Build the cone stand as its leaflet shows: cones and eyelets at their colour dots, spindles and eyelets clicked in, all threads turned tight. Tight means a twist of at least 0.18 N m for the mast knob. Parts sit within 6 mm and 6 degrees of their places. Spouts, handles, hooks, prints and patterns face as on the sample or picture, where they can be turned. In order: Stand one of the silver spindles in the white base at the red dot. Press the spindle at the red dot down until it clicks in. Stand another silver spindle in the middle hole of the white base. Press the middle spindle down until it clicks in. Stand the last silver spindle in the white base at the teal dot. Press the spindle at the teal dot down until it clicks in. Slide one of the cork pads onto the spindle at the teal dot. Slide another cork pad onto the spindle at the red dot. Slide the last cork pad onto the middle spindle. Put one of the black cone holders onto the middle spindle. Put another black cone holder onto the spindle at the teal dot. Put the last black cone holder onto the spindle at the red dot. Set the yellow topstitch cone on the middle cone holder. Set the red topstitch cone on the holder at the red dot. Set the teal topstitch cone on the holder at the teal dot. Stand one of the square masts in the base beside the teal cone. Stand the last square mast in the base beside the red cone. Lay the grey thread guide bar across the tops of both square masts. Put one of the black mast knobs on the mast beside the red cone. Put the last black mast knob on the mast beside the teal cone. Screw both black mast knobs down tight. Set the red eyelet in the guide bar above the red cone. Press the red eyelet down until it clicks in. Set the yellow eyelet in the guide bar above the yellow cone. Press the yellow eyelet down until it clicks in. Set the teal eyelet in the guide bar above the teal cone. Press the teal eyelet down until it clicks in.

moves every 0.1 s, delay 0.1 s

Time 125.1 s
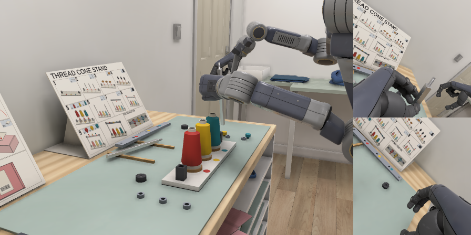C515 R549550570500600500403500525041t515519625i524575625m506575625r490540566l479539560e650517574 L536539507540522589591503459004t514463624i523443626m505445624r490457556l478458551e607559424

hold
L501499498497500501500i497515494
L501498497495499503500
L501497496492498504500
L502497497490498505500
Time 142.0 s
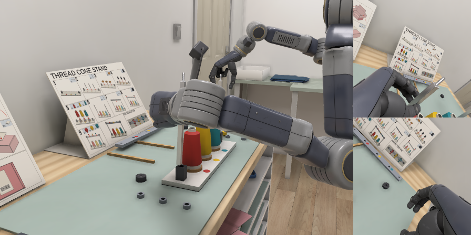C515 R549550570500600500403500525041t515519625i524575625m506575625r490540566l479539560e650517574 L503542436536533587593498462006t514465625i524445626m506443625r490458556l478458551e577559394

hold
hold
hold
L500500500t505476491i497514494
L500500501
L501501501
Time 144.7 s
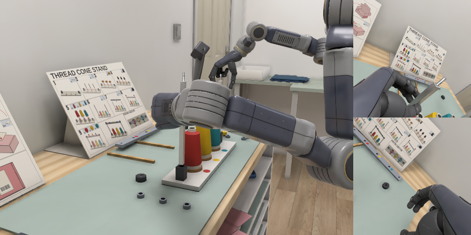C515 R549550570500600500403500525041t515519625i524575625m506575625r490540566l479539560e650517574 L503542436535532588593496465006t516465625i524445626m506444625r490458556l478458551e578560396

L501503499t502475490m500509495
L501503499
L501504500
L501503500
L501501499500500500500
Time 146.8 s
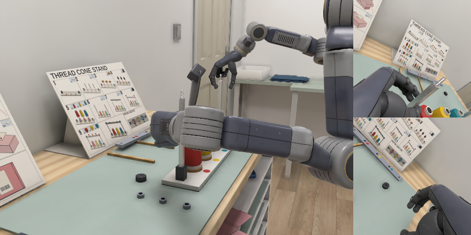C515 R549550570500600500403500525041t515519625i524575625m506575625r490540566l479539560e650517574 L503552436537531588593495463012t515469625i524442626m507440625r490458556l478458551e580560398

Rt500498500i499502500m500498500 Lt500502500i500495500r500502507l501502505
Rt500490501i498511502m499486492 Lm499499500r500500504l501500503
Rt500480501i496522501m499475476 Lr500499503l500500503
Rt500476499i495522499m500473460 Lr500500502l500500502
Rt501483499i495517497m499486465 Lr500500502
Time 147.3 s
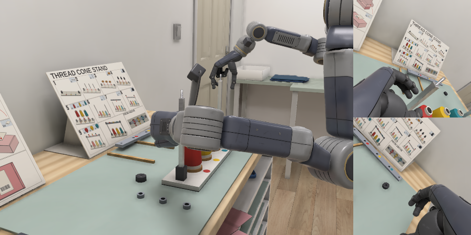C515 R549550570500600500403500525049t515509626i522588627m506559614r490540566l479539560e650517574 L503552436537531588593495463025t515474625i524433626m506434625r490458563l478460557e579560398

Rt501487497i496509497m500495479
Rt500493498i497505498m501498492 Lr500501501l501500501
Rm501499494 Lr500501501
hold
Ll500501501
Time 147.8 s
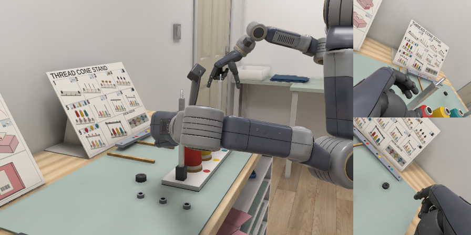C515 R549550570500600500403500525071t515488623i516605624m506543577r490540566l479539560e650517574 L503552436537531588593495463025t515473625i524433626m506434625r490459565l479460559e579560398

hold
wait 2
R492503495t500512502i500487502 L497496491
R482507490501501500500t500516500i499482498 L493494483t500503500i500496500m500496501
R471512483502503499500t500516497i500485496 L491497485497504503500t500505500i500494500m500494501
R463515479502503499500t500512491i500487486 L491502491494507507500m500495500
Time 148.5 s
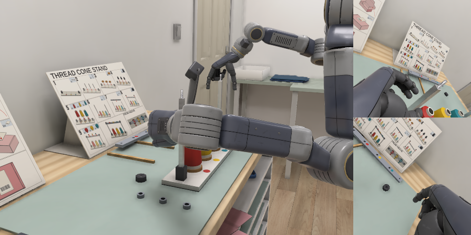C515 R545552568500600500403500526055t515498624i515593625m506544574r490540566l479539560e646518575 L501550432536531588593495463026t515474625i524433626m506433625r490460566l478461560e577560395

R459517477503503500500t501512484i501489485 L491505498493509510500
R458517476503503500500t501510486i501490489e451502496 L491507504492510511500
R458517476502503500500t501511492i501492496e450500492 L492508506491510512500
R458517477502504500500t499503498i500498499r500500499l500500499e450501487 L493508506491510512500
R458517477503504500500t500503499i500497500l500500499e451502483 L493508506491510511500
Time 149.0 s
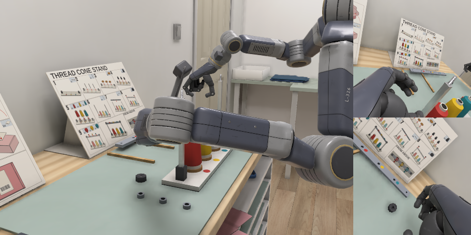C515 R525560558502600504405501531028t516516608i516575608m506544574r490540566l479539560e620520574 L496554431543547577586504449036t515478625i524427626m506428625r490460566l478461560e568555387

R458517477503503500500t500503499l501500500e452501479 L493508506491510511500
R457517477502503500500i501495499m500500499l501500500e453498476 L493508506491510512500
R458517477502503500500t500501500i500499500m499500500r500500501 L493508506491510512500
R458517477503503500500t501501500i500501500m500500501 L493508506491510511500
R458517478503504500500m500500501 L493508506492510511500
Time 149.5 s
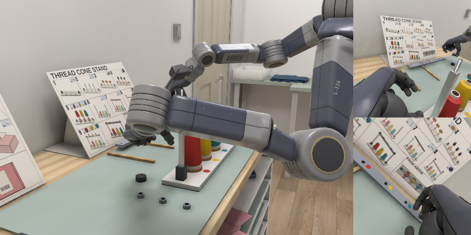C515 R498571545505600508407501537019t516522606i517569607m506544574r490540566l479539559e593519563 L491560434543570557571513431036t515478625i524427626m506428625r490460566l478461560e560551384

R459516479502504501500 L493508506492510512500e487491495
R463515481502503501500 L494509507491510512500
R476515487 L494508507491510512500
R489514494501501501500 L494508507491510511500
R497508501 L495508507491510511500
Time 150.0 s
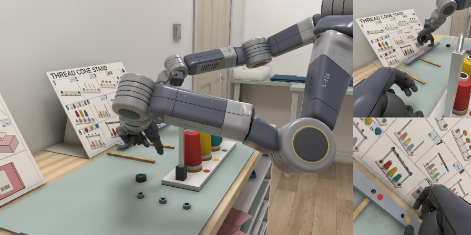C515 R477581535506599512409501542019t517523606i517571608m506544575r490540566l479539559e573517542 L487566437534586537552515416036t515478625i524427626m506428625r490460566l478461560e553547383

R501502502 L495509507491510512500
L495509507491510512500
L494509507491510512500
L494509507491510512500
L495509506491510511500
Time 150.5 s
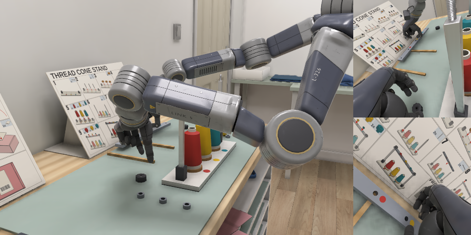C515 R476583535506599513410500543019t517523606i517571608m506544575r490540566l479539559e572518540 L483571440521596518534510406036t515478625i524427626m506428625r490460566l478461560e549545383

L495508506492510511500
L496509506493509510500
L497511504495506507500
L500512503497503503500
L501508501499501501500
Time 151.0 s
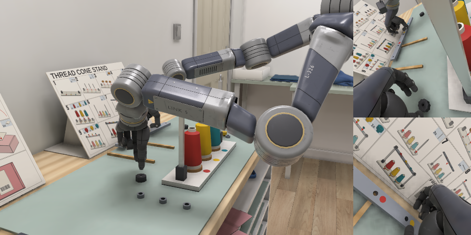C515 R476583535506599513410500543019t517523606i517571608m506544575r490540566l479539559e572518540 L478578442501600501514500401036t515478625i524427626m506428625r490460566l478461560e546544385

hold
hold
hold
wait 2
L502499502
R502499501
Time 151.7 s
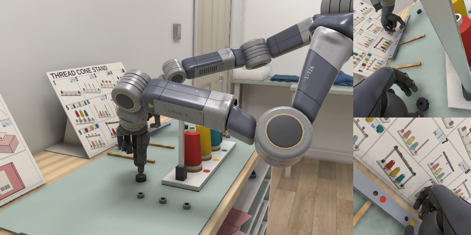C515 R476583535506599513410500543019t517523606i517571608m506544575r490540566l479539559e572518540 L478580442501600500513500401036t515478625i524427626m506428625r490460566l478461560e547544385

hold
hold
hold
R501507501
R500514502500501499500
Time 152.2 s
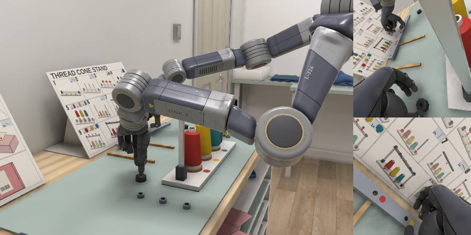C515 R476583535506599513410500543019t517523606i517571608m506544575r490540566l479539559e572518540 L479580443501600500513500401036t515478625i524427626m506428625r490460566l478461560e547544385

R501516501
R501512501t500504500i500496500
R502508501t500505500i500495500
R502504501i500495500
Ri500498500
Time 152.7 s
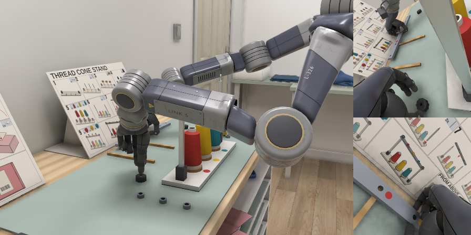C515 R476591536507599513410501544014t517526606i517568608m506544575r490540566l479539559e571520536 L479580443501600500513500401036t515478625i524427626m506428625r490460566l478461560e547544385

R502500500t500500499i501498499m500500499r500500499
Rt500503499i501494498m500500497r500500497l500500498 L501499501
Rt500506498i501492497
Rm500500497r500500497l500500497
Rt501508498i501491497m500500497r500500497
Rm500500497r500500497l501501498
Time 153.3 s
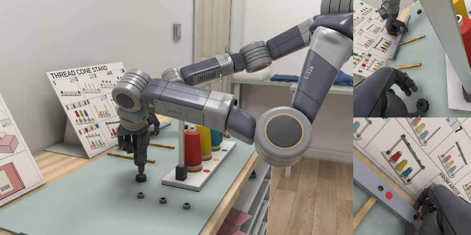C515 R476591536507599513410501544013t517527606i517566607m506544571r490540563l479539556e571520536 L479580443501600500513500401036t515478625i524427626m506428625r490460566l478461560e546544385

Rm500500497r500500497l501501498
R502499500t501508497m500500497r500500497l500501498
R502491500
R502482500m500500497r500501497l500500498e500492508
R504473497e500489512
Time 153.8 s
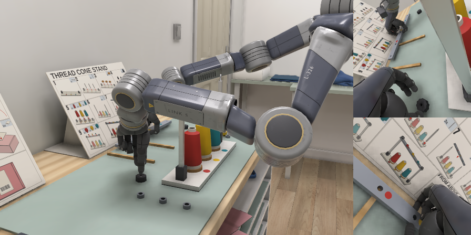C515 R476588535507599513410501544013t517527606i517566608m506544566r490540559l479540553e571520537 L478580443501600500513500401036t515478625i524427626m506428625r490460566l478461560e546544385

R508467492m500500497l500501498
R512461487
R515456483m500501499r499501499
R516455481e500485511
R515454481e497482508 Le498497497
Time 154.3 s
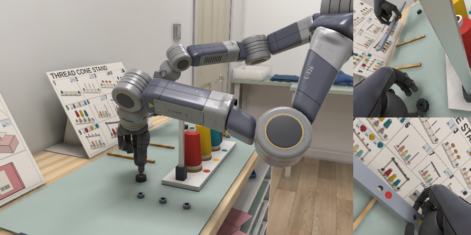C515 R481569529506599513410500544013t517527606i517566608m506544563r490541556l478541551e573514545 L479580443501600500513500401036t515478625i524427626m506428625r490460566l478461560e546544385

R516454481r500502499e496483504 L501499500
R516453480e495481502
R516453481
R516454481501499499500
R518457478
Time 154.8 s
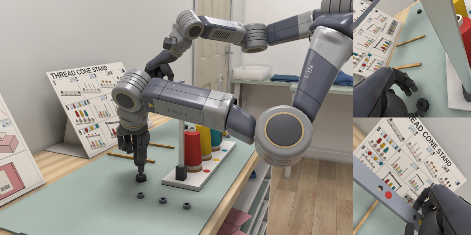C515 R489544518506599513410500544013t517527606i517566608m506545563r490543556l478541551e572505548 L478580443501600500513500401036t515478625i524427626m506428625r490460566l478461560e546544384

R521461474
R525470469e492487490
R529480464e492490488
R531491461501499499500e491495484
R532497460e491500481
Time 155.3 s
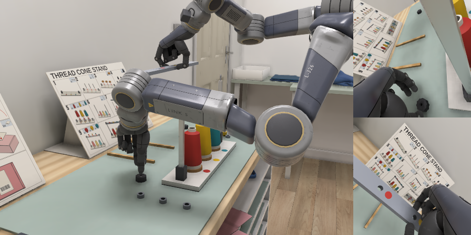C515 R501527501507599514410500543013t517527606i517566608m506545563r490543556l478541551e568497544 L478580443501600500513500401036t515478625i524427626m506428625r490460566l478461560e546543384

R532499460e491499480
R532499460e490487479
R531499461e491477481
R529500465501499500500e492472481
R520505478e495477487 Le499500500
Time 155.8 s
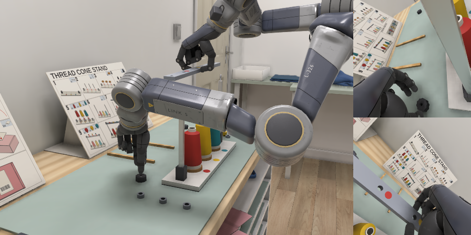C515 R517527478507599515409500542013t517527606i517566608m506545563r490543556l478541551e562492534 L478579443501600500513500401036t515478625i524427626m506428625r490460566l478461560e546543384

R510510490500500499500e499486496
R503507498
hold
hold
hold
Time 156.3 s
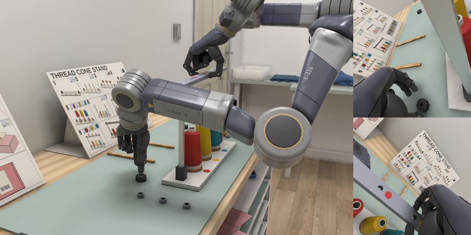C515 R520530473508598516409500542013t517527606i517566608m506545563r490543556l478541551e561485530 L478580443501600500513500401036t515478625i524427626m506428625r490460566l478461560e546544384

hold
R502501500499499500500
R502504500498498501500e501499504
R502505500498499501500e502494506
R502505501e501495503
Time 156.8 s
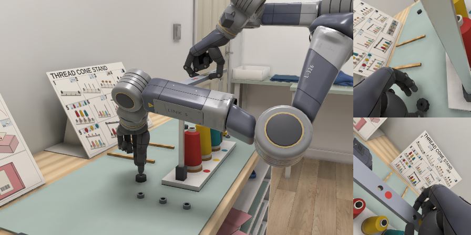C515 R520532473507599514408500540013t517527606i517566608m506545563r490543556l478541551e561485531 L478579443501600500513500401036t515478625i524427626m506428625r490460566l478461560e546543384

R501505501e501497503
R501504500
R501505500
R501504500
R502505501
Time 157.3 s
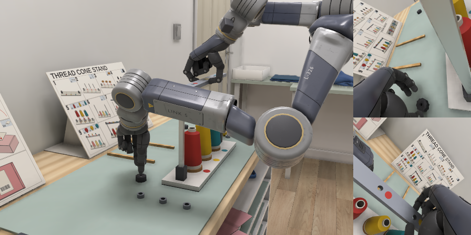C515 R520534473507599514409501540013t517527606i517566608m506545563r490543556l478541551e561483531 L478580443501600500513500401036t515478625i524427626m506428625r490460566l478461560e546544384

R502505501
R501505501
R501503501
hold
R502500500
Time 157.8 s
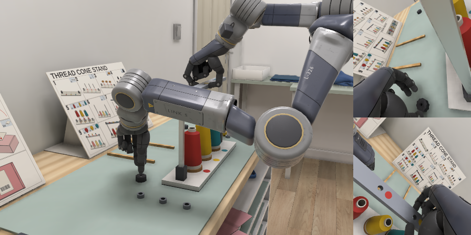C515 R520537473507599514409501540013t517527606i517566608m506545563r490543556l478541551e561485531 L478580443501600500513500401036t515478625i524427626m506428625r490460566l478461560e546544384

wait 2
Rt500504499i501496499 L501504501
Rt500499500i500500501 L501511501500500501500
Rt500498500i500502500 L502514500
Ri500500499 L502513500t500497499i500503499
R501495500i500501499 L501509500t500493499i500507499m500505500
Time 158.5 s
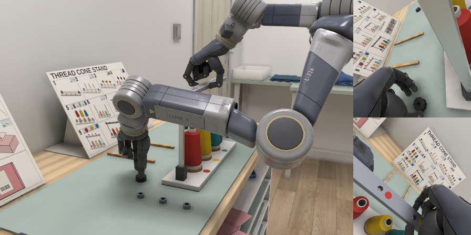C515 R520537473507599514409501540015t517526607i517567609m506545563r490543556l478541551e561485531 L479584443500600500513500401036t515478625i524427626m506428625r490460566l478461560e547545385

R501488499t500498500i500503500 L501505500t500494500
R501481498t498489501i498512500m500499504r500498504l500500502 L502502500i499504500m500505500
R500476497t497485508i498515508m500500506r500499503l500499503 Lt500497500i499504500m500505500
R500478498t498489508m500500506r500498506l501498506e500486497 Lt500496500i500504500m500505500
R500482498i499506506m500500506r500500504e501483499 L501500501t500499500i500499500m501500500
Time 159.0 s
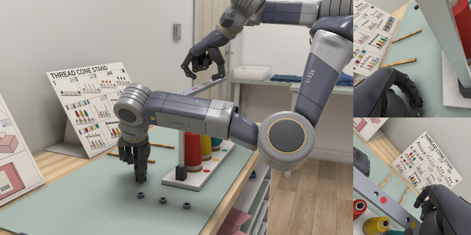C515 R520530472507599514409501540031t516515609i516579611m506544567r490542558l478541553e561482530 L479587443500600500513500401023t515472624i524435625m506434625r490460566l478461560e548546386

R501489499t499498502m500499505r500499503l500500503e501487498 L501500501t501492498i500501499m500502499r500500499l501499498
Rr500500502l500500502 Lt501486496i499504499m500504498r500500497
Rt500499501r500500502l500500502 Lt502484495i499507498m499507497l501500497
Rr500500502 Lt501486496r500500497l501500497
Rt501500500r500500502 Lt501486496i499508498m500508497r500500497
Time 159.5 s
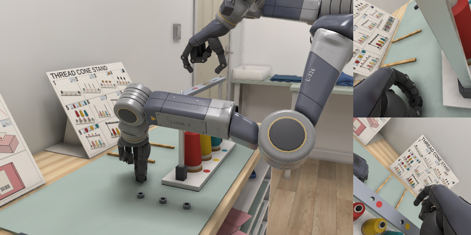C515 R520525471507599514409501540039t514510615i515585617m506543574r490541563l478540558e561477529 L479587443500600500513500401021t515470624i524435625m506434625r490460564l479460558e548546386

Rt501499500i501501501m500500501 Lr500500497l500500498
Rt501495504i502507505m499502514 Lr500500497l500500498
Rt502488508i504514508m499512535
Rt498483507i507517506m499542547 Lr500499497l500499498
Rt498486503i506509503m501553534
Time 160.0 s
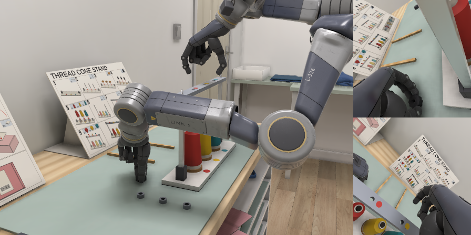C515 R520525471507599514409501540051t516503620i517594623m505545592r490541565l478540559e561477529 L479587443500600500513500401020t515470624i524436625m506434625r490460559l479461554e548546386

Rt501491500i505505500m501542514
Rt501496499m501526501 Lr500499499l500499498
hold
hold
R500499511499499500500t499507501i500495500m500493500 L501490500t501485496r499499499
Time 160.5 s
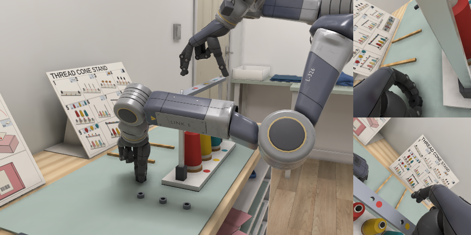C515 R520525471507599514409501540096t516488623i524604625m506605625r490541565l478540559e561477529 L479587443500600500513500401020t515470624i524436625m506434625r490458557l478459551e548546386

R498499523498499501500t499512501i500488500m500488500 L501481500
R497499537498500501500t500513501m500488500 L502474498500499500500
R496499548498500501500t500512500i500494498m500488500e519501543 L504469496500497500500
R495499553498500501500t500512500i500492499m500488500e524501546 L505461491500495500500
R495499554498499501500t500513500i500487500m500488500e528503545 L505455488500494500500
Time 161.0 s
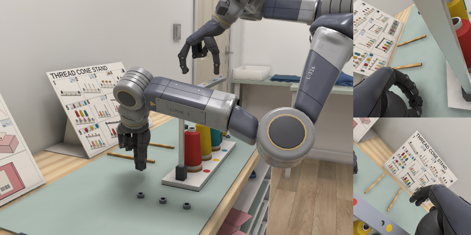C515 R518525486505599511408501540074t515502624i524591625m506591625r490541565l478540559e567478544 L479577442500600500515500401020t515470624i524436625m506434625r489458556l478459551e547544384

R495500553497499501500t500512500i500487500m500488500e530505541 L505452487500493500500
R494501553497500501500t500511500i500488500m500490500e532508538 L506451487500493500500
R494505553498500502500t500502500i500499500m500498500e533510534 L506451487500493500500
R495511552498500502500t500499500i500498500m500497500e534513531 L505452487500493500500
R496522547498500501500t500500499i500499500e530517524 L505452487500494499500
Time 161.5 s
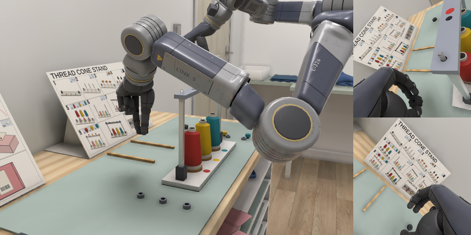C515 R515526513504600507408501539041t515519624i524575625m506575625r490541565l478540559e585481566 L481553435499600500527500404020t515470624i524436625m506434625r489458556l478459551e544538378

R496533541t500508499i500495500m500495499r500500499l501500499 L506452487500493499500e487478488
R496540535499500501500t500501500i500500501m500499500r500499501l501499500 L509455487500490500500e492479489
R497542531498500501500t500506499i500497499m500496499r500499500 L513460488500488500500e497483490
R499544530t500499501i500499500m500501501r500500501l500500501 L517474491500486500500e503493491
R498543530499500501500 L520487494500484500500e510498488
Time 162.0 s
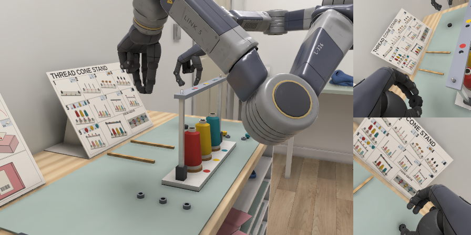C515 R513542536502600503408501539036t515521624i524573626m506572625r490540566l479539559e599492575 L484528428499600500542500409020t515470624i524436625m506434625r489458556l478459551e539528371

R497544530 L521496500500483500500e513500487
R497544530499499501500m500501500 L522498506500483500500e509502493
R497542529498499502500 L522499513500483499500e503503500
R498539528 L522500519500483499500e498497498
R499532519 L521500524500483500500e494489496
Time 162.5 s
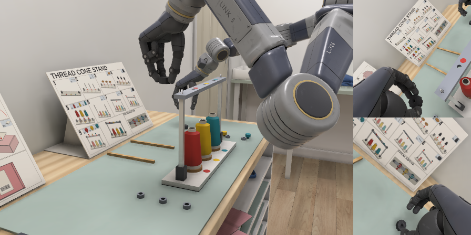C515 R511569554501600500407500538036t515521625i524572625m506573626r490540566l479539560e607505576 L496523428499600500570500429020t515470624i524436625m506434625r489458556l478459551e544528367

R500522509 L519501523500485500500e490483496
R501511502 L514505516501490500500e495487495
L507509507e502496496
L503507501500499499500e502502499
hold
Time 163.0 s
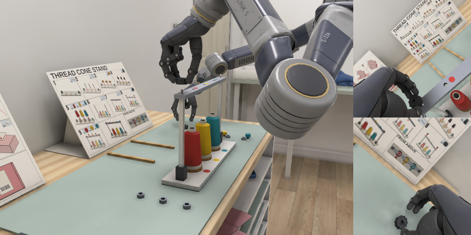C515 R511580559500600500407500537036t515521625i524572626m506573626r490540566l479539560e609510575 L504525437499600500584501446020t515470624i524436625m506434625r489458556l478459551e542523364

hold
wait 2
L501499500
R500499499
L501500499
hold
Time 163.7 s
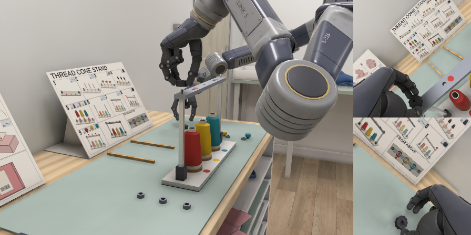C515 R511580559500600500407500538036t515521625i524572626m506573626r490540566l479539560e608510575 L504526437500600500584500446020t515470624i524436625m506434625r489458556l478459551e542523364

hold
L501499500
L501499500500499501500t500485495m499509497r500499500
L501501499501499501500
L502502499501501501500
L502502499500508501500
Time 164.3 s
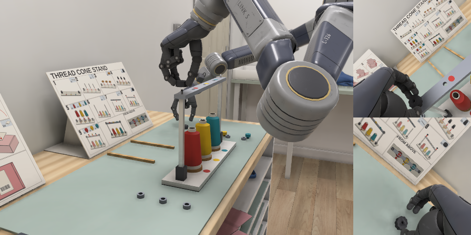C515 R511580559500600500407500538036t515521625i524572626m506573626r490540566l479539560e608510575 L504526437499600500585501447020t515470624i524436625m506435625r490457556l478459551e543524364

L501502499500515501500
L501502499500518500500
L501502499500518500500
L501501500500518500500
L501501500500518500500
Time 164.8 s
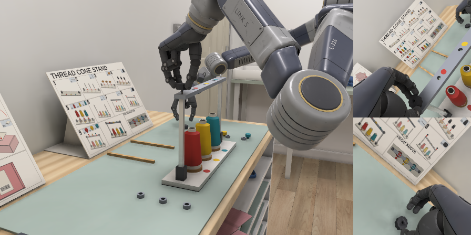C515 R511579559500600500407500538036t515521625i524572625m506573626r490540566l479539560e608510575 L504528437499600501568501427020t515470624i524436625m505435625r490457556l478459551e547527363

L501502500500518500500e501499499
L501502499500518500500
L501502499500518500500
L501503500500517500500
L500502500500511500500
